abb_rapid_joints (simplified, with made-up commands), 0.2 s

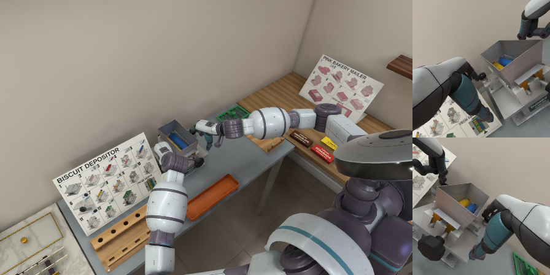R joints 73 42 -77 108 22 -61 66, 752 -75 1012, 29 5 -96, 94 17 29, 72, tips 21 -6 153, 24 119 156, 8 55 93. L joints 48 38 -43 108 21 -65 40, 756 142 1012, 29 -5 -96, -94 16 -29, 71, tips 21 6 153, 19 -116 155, 9 -54 93. Torso joints 554. Base. Camera 29 563 2052, 50 -47 -73, -66 -75 4
T_ROB_R: MoveAbsJ [72.6,42.2,-76.9,107.9,21.5,-61.2,65.6], v10, fine, tool0;
T_ROB_R: g_MoveTo 72.5;
T_ROB_R: Set_thumb [21.3,-5.9,152.8];
T_ROB_R: Set_index [24.5,119.1,156.1];
T_ROB_R: Set_middle [8.2,54.7,92.6];
T_ROB_L: MoveAbsJ [48.1,37.7,-42.9,108.2,20.9,-65.2,40.4], v10, fine, tool0;
T_ROB_L: g_MoveTo 70.8;
T_ROB_L: Set_thumb [21.2,6.1,153.2];
T_ROB_L: Set_index [18.5,-115.9,155.2];
T_ROB_L: Set_middle [9.0,-54.2,92.8];
Set_torso [554.3];
Set_base [0.0,0.0,0.0];

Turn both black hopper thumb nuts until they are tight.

T_ROB_R: MoveAbsJ [71.8,45.1,-76.1,108.8,21.9,-59.7,65.3], v150, fine, tool0;
T_ROB_R: g_MoveTo 75.2;
T_ROB_R: Set_thumb [21.2,-5.8,152.8];
T_ROB_R: Set_index [20.9,124.9,153.5];
T_ROB_R: Set_middle [8.2,54.7,92.5];
T_ROB_L: MoveAbsJ [48.1,35.7,-43.9,109.6,18.9,-67.1,41.1], v150, fine, tool0;
T_ROB_L: g_MoveTo 74.9;
T_ROB_L: Set_thumb [21.2,6.0,153.2];
T_ROB_L: Set_index [21.9,-124.4,154.1];
T_ROB_L: Set_middle [9.0,-54.2,92.9];
Set_base [0.3,0.3,0.0];
